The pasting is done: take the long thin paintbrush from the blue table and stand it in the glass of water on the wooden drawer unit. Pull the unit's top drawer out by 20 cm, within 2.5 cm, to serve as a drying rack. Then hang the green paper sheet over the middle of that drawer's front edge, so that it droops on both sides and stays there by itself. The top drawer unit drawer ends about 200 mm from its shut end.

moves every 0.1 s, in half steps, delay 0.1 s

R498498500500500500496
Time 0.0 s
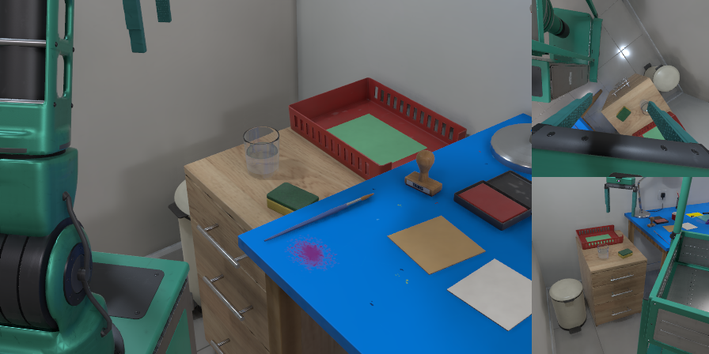C533 R446627560500600500522500598128e432532463

R507504493500498498500
R519512480501494496486
R533520463501490494500
R548528446500486492490
R558534434500482492500
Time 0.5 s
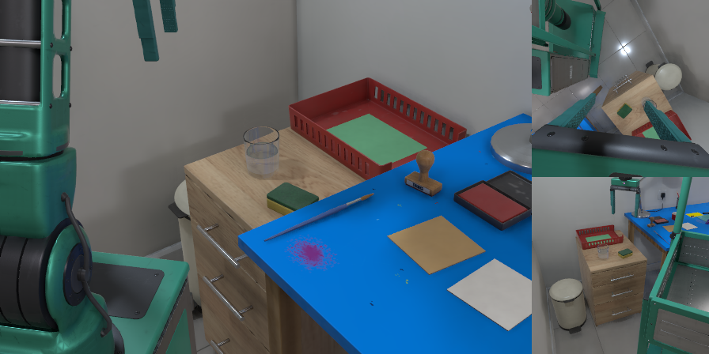C533 R452630554503600501516499599104e432530460

R561538427502480489489
R563538426502480489500
R565538424500480490490
R567538426500480488500
R565538426502480487489
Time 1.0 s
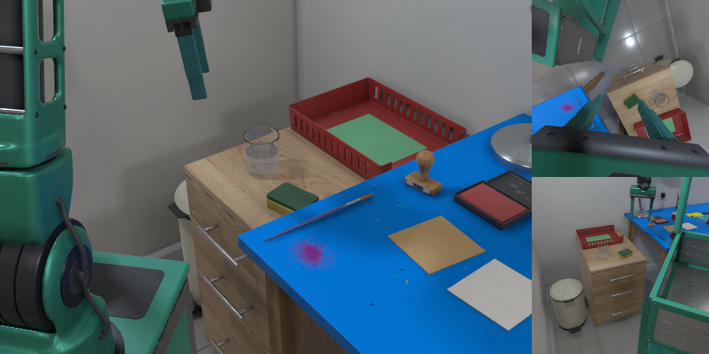C533 R470641534512599504497497600083e432525446

R565538428502480489500
R563538428500480490490
R565538426500480488500
R563536428502482487491
R562540431502482489500
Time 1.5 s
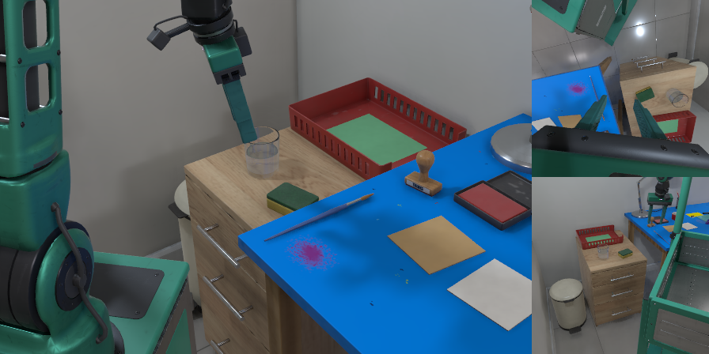C533 R488652513521597508477496597053e432522436

R560546433500480490493
R556554442500480488500
R548564454502480487500
R539572468502482489500e541518553
R526574485500484492500
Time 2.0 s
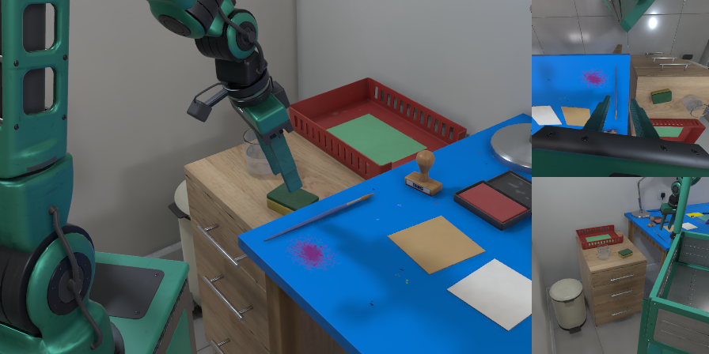C533 R504668498528595515459498591046e437523436

R513564495500488492500
R508546500501492494500
R501528504
R498510502
hold
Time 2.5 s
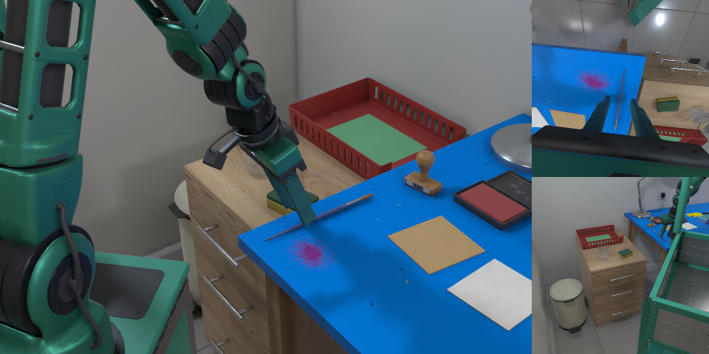C533 R508682497531593517451500587046e444527448

hold
hold
hold
R496498501
hold
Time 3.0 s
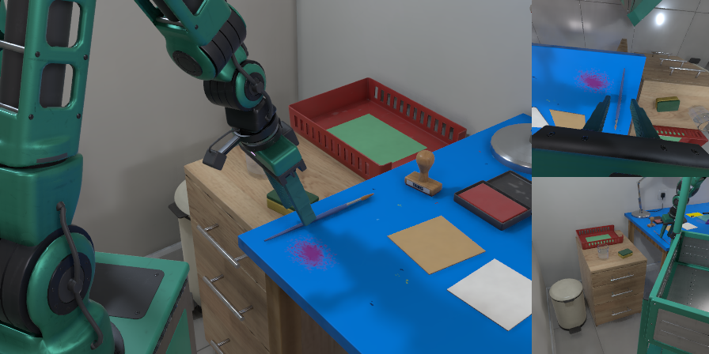C533 R508681497531593517451500587046e444527448

R496498501
hold
hold
hold
R496504501
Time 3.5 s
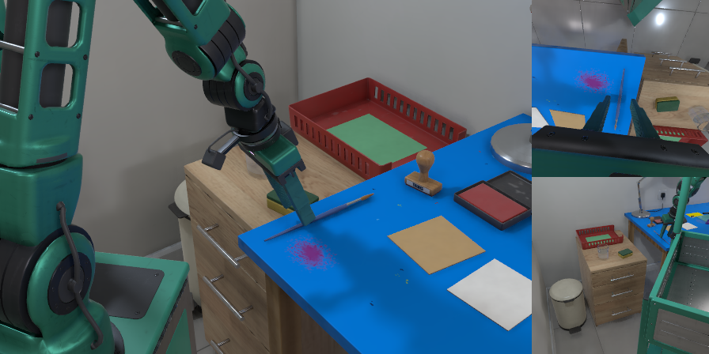C533 R507681497531593517451500587046e443527448

R496508501
R496510501500498500500
R498510498
R498510498
R496510501
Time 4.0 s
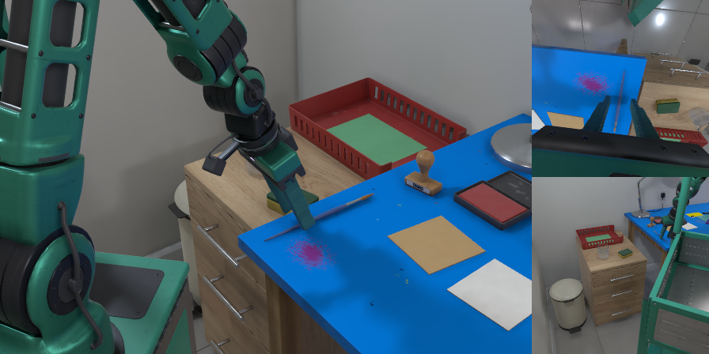C533 R507684496531593518450500587046e445528450

R496510501
R498510500
R498508500
R498510500
R498510500
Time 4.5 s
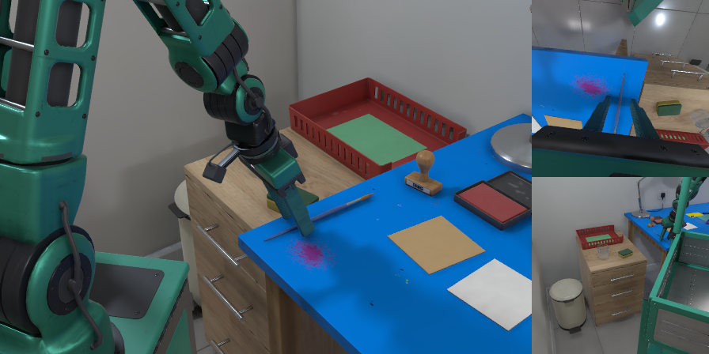C533 R507687496531593518450500587046e446529452

R498510500
R498498500
hold
hold
hold
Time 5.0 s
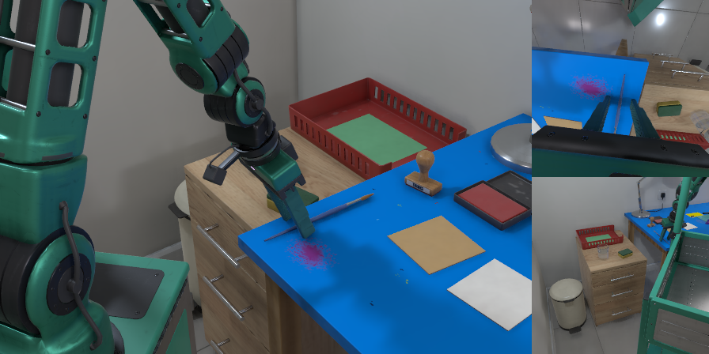C533 R507688496531593518450500587046e447530453

hold
hold
R496498503500500500479
R496500503
hold
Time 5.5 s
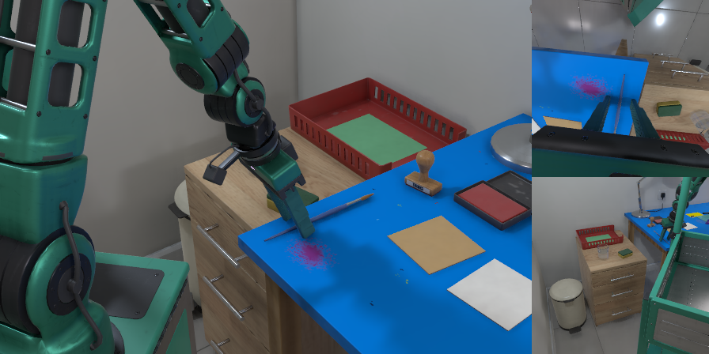C533 R507688496531593518450500587046e447530453

hold
R496500503
hold
R498500500500500500475
hold
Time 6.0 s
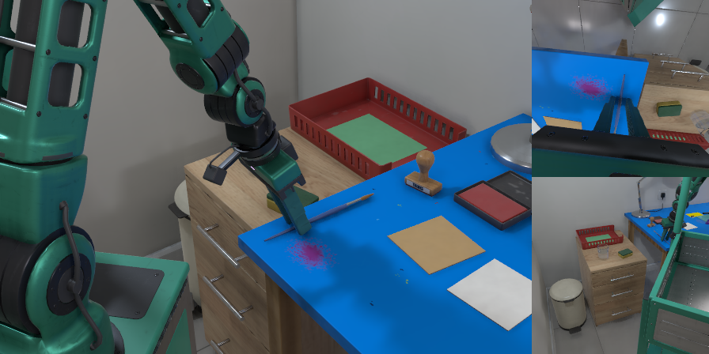C533 R507688496531593518450500587012e447530453

hold
hold
hold
hold
R496480503500502502500
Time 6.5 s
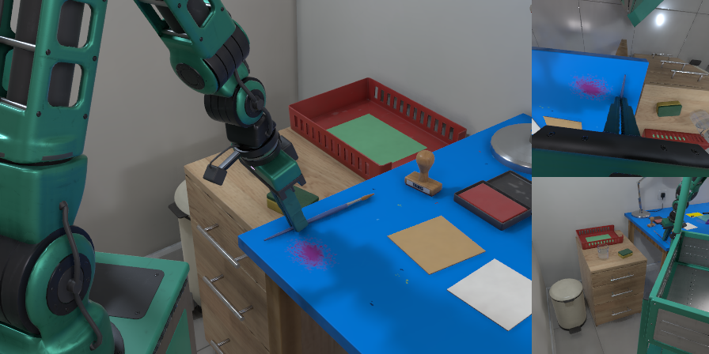C533 R507688496531593518450500587005e447530453

R495458507501506506500
R491440524500512512500
R484430544502518518500
R477440570502522522500
R475456589503524526500
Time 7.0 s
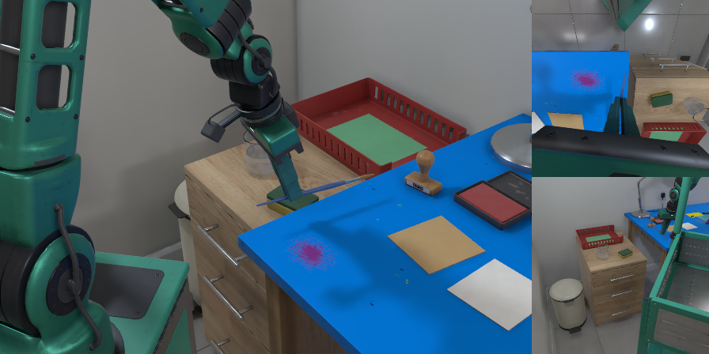C533 R505674503523596516461494592005e443526445

R473464599503526528500
R472468597503526526500
R471470601503526526500
R472474597503524528500
R473476599505526527500
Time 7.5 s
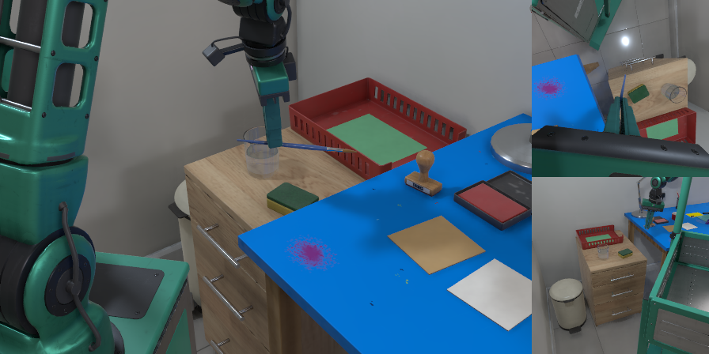C533 R498665530502599515487485598005e447529453

R473480599505526527500e556538548
R473484599505526527500
R472488597505526527500
R474490597505526527500
R474494595505526527500
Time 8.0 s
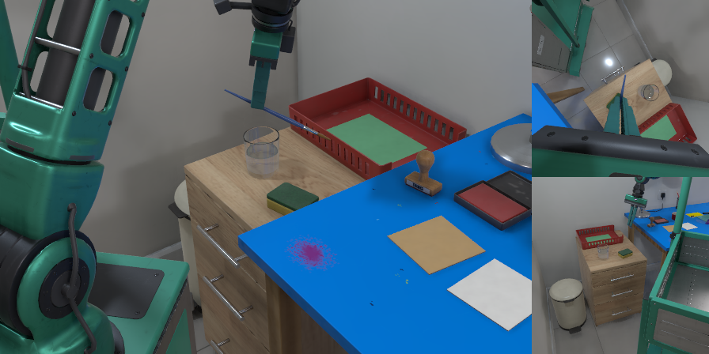C533 R491660557482596520516483597005e459539464

R476498594505526526500
R476500596505526526500
R474502597505526527500
R476502594505528527500
R476504596505528527500
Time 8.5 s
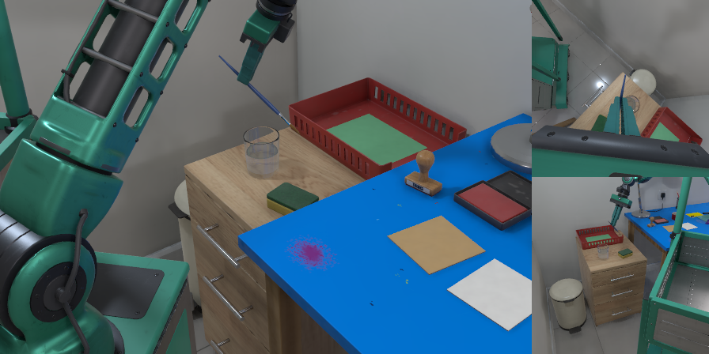C533 R484660583464589529544488589005e475554475

R476506594505526526500
R477508590505526526500
R480508585505524524500
R486504564505518517500
R488502543504512511500
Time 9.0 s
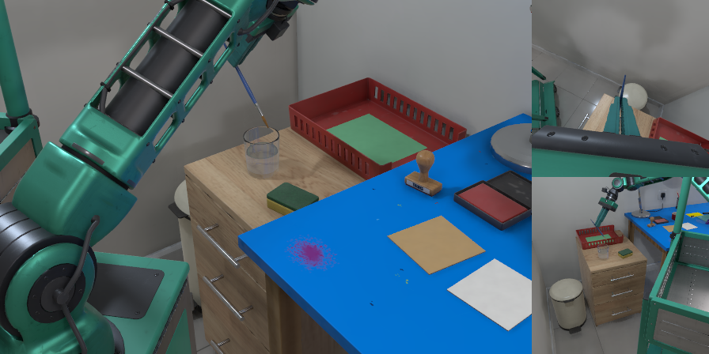C533 R480661605453579540563498577005e487573484

R492500522503508506500
hold
hold
hold
R500518498
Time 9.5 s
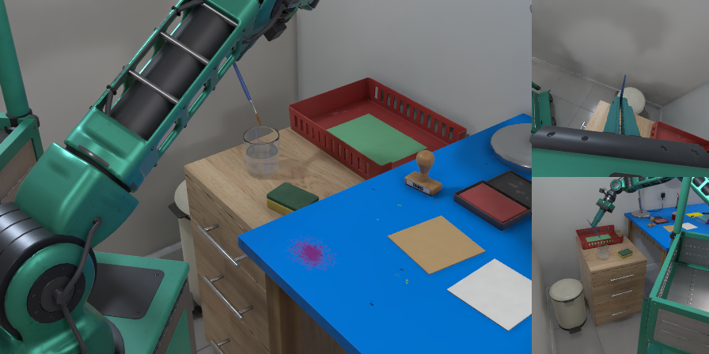C533 R478662611452575545568500573005e489576486

R502538498e514526508
R501550496e516530509
R501550496
R505554495
R503554495
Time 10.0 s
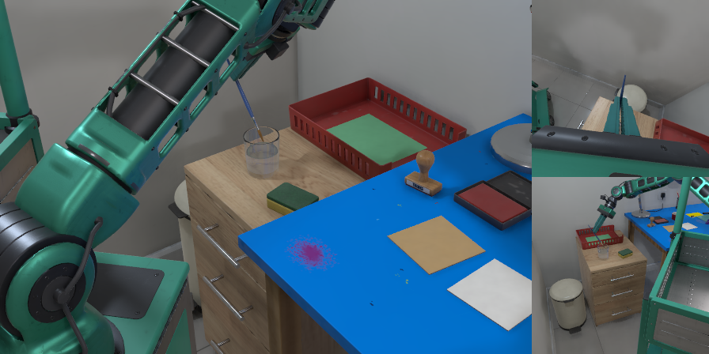C533 R479673610452575545568500573005e489580488

R503552495
R503552495
R503546495
R503534495500500498522
R502518498
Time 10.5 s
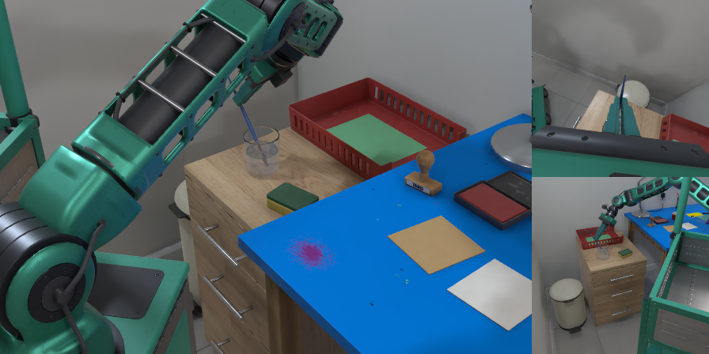C533 R480686609452575545568500573005e492586490

R498504500500500500500
hold
hold
hold
hold
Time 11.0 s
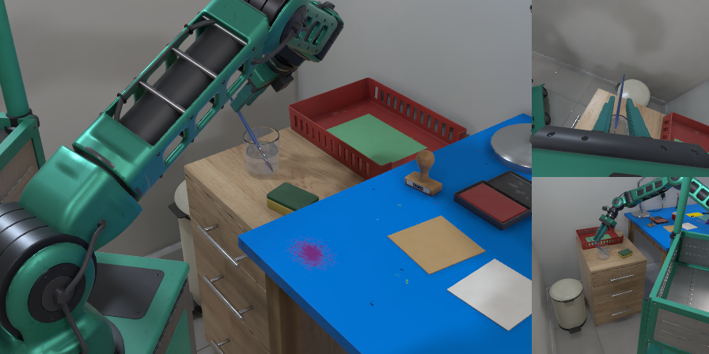C533 R481688609452575545568500573027e492588490

hold
R495488483
R489478463497502496500
R475486446491504487500
R458510433486508480500
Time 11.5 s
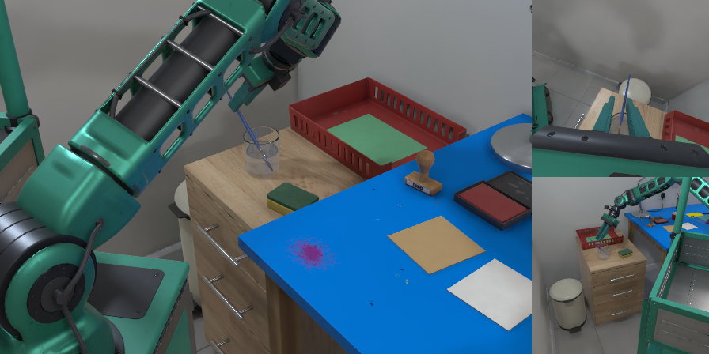C533 R479686603454577544569499572027e491582488

R448526425483512475500
R446536421480512471500e418426498
R441538420477512468500
R444538423477512468500
R448542425478512470500
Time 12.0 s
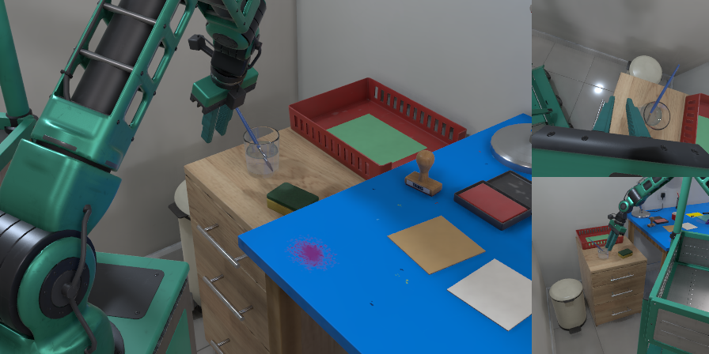C533 R465694582480592534575493565027e470560485

R453546426478514470500
R458556431478514470500
R470566439478512470500
R486580450480512471500
R497586466483510475500
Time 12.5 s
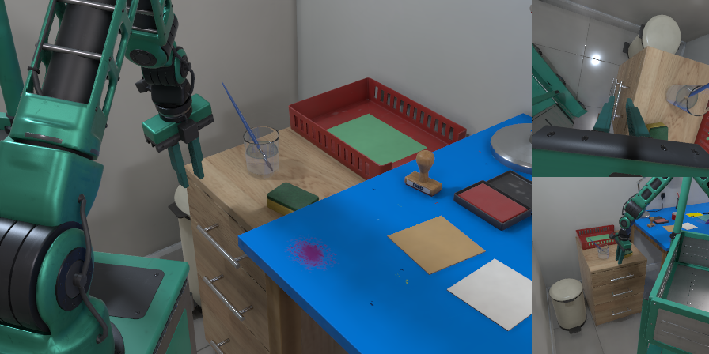C533 R455708565506598518579485559027e449556492

R510588480486508480500
R520586490489506484500e489574557
R528584497491506487500e496574552
R527580501494504489500
R523560504496502493500
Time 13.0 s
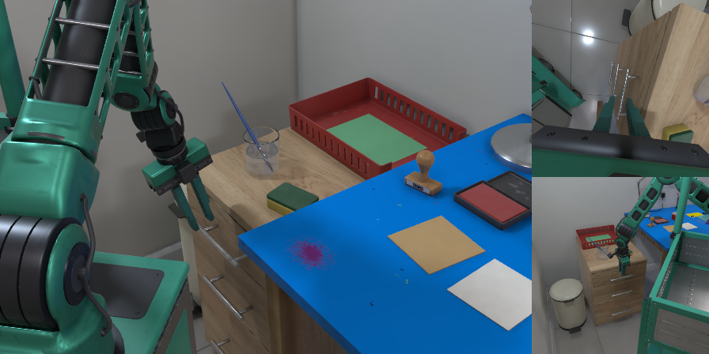C533 R460734559524597504581478555027e440574508

R515538503497502494500
R508520500
R500506500
hold
hold
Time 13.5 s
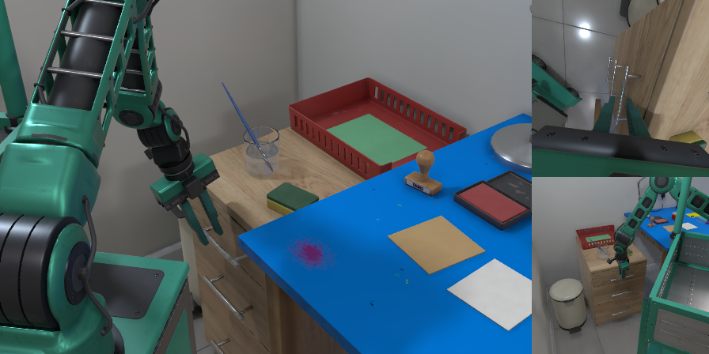C533 R463741559528596501580476554027e440583513

R500512502
R504524501
R508530500
R508530500
R508528500
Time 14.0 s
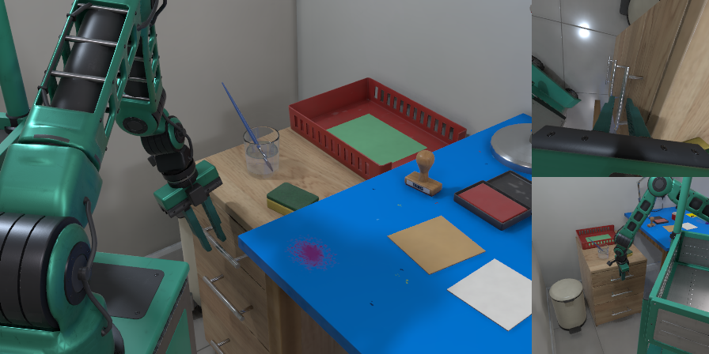C533 R465747560528596501580476554027e441587515

R506522501
R502512502
hold
R498500500
R498500500500500500473
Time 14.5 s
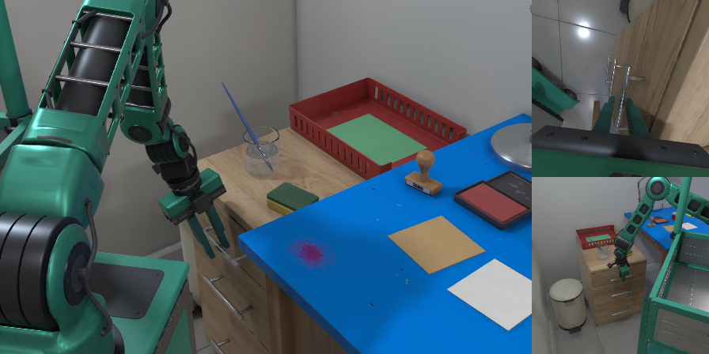C533 R466751560527596501580476554027e442591517

hold
R500498500
hold
hold
hold
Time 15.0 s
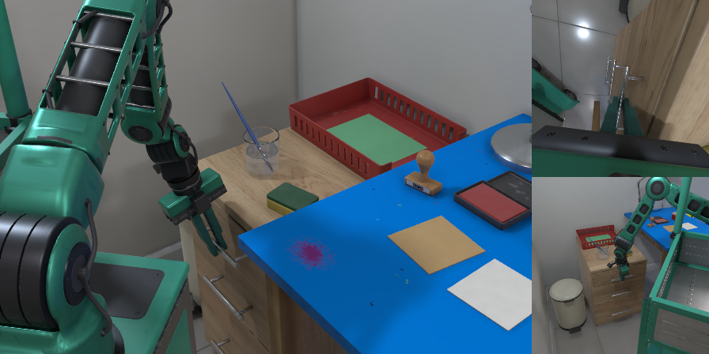C533 R466751560527596502581476554012e442591517

R495500495
R481500487
R463500477
R442500463
R432500456e477488498
